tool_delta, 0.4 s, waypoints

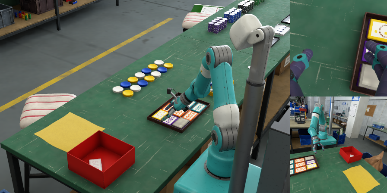R 114 1049 1579, -61 76 21, 33 1 94, 74, tips 0 -45 122, 10 44 123, -10 44 123. Camera 1973, 1 52 86, 100 -2 0

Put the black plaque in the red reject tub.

R435593489487500515500t500500500i500500500m500500500
